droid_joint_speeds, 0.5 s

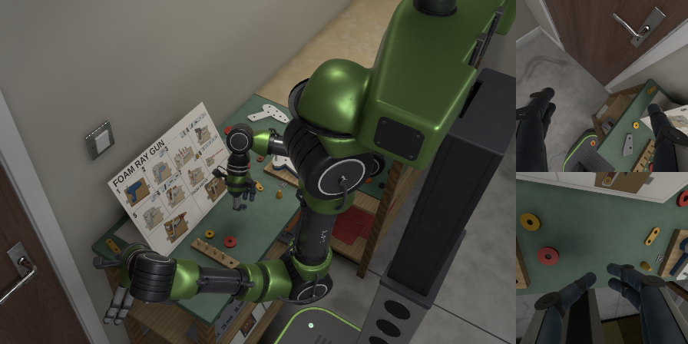R joints -25 3 94 29 -95 110, 410 -34 103, -9 -23 -97, 19 -96 21, 15, tips 0 -17 145, 12 15 147, -12 16 146. L joints 52 -6 126 53 -98 86, 421 459 287, 45 21 -87, 61 -78 13, 126, tips 0 75 145, 12 -74 147, -12 -74 147. Torso joints 816. Base. Camera -132 779 1281, 36 -58 -73, -83 -55 3

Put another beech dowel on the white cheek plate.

[-0.50, 0.32, -0.53, 0.00, 0.06, -0.34, 0.88, 0.000, 0.000, 0.000, 0.000, 0.000, 0.000, 0.000, 0.000, 0.000, 0.00, 0.00, 0.00, 0.00, 0.00, 0.00, 0.00, 0.000, 0.000, 0.000, 0.000, 0.000, 0.000, 0.000, 0.000, 0.000, 0.000, 0.000, 0.000, 0.000]
